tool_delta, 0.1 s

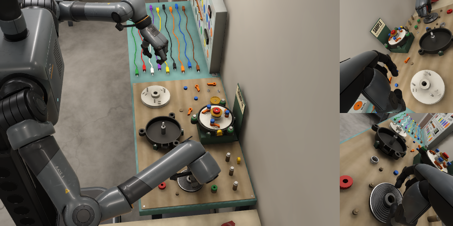R 85 1120 742, 0 100 0, -3 0 100, 20, tips 17 21 108, 26 72 109, 6 44 75, -13 40 67. L -49 988 1178, 0 100 -1, -83 0 56, 16, tips 17 -24 107, 26 -69 109, 6 -44 75, -13 -41 67. Base. Camera 1148, 1 74 67, 100 -1 0

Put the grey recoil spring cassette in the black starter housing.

R500499514500500500499t500500500i500500500m500500500r500500500 L500500500500500500501t500501500i500500500m500499501r500500500 B500500500
